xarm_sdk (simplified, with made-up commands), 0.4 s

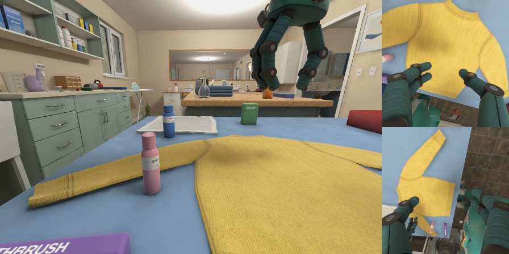R 255 -352 289, 1 0 -100, -100 2 -1, 102, tips 0 -61 145, 12 58 147, -12 58 147. L 430 -211 156, 0 1 -100, 11 -99 -1, 53, tips 0 35 145, 12 -35 147, -12 -35 146. Base. Head -8 15. Camera 186 -13 146, 96 -14 -26, -14 -99 0
right.set_servo_cartesian([255.3, -351.7, 288.8, -179.7, -0.1, -91.0])
right.set_gripper_position(688)
right.move_thumb(0.0, -60.9, 145.4)
right.move_index(11.5, 58.3, 146.5)
right.move_middle(-11.5, 58.3, 146.5)
left.set_servo_cartesian([430.3, -211.4, 155.7, -179.4, 0.0, 6.6])
left.set_gripper_position(355)
left.move_thumb(0.0, 35.2, 145.4)
left.move_index(11.5, -34.6, 146.8)
left.move_middle(-11.5, -34.6, 146.5)
base.move(0.0, 0.0, 0.0)
head.move(-8.1, 14.9)

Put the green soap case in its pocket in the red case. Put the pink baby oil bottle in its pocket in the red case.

right.set_servo_cartesian([323.2, -349.8, 268.4, -178.2, -0.2, -93.8])
right.set_gripper_position(510)
right.move_thumb(0.0, -50.6, 145.5)
right.move_index(11.5, 39.7, 146.6)
right.move_middle(-11.5, 39.7, 146.6)
left.set_servo_cartesian([424.5, -184.0, 154.3, -179.5, -0.1, 16.9])
left.set_gripper_position(340)
left.move_thumb(0.0, 34.4, 145.1)
left.move_index(11.5, -33.7, 146.5)
left.move_middle(-11.5, -33.3, 147.1)
base.move(-0.1, -0.1, 0.0)
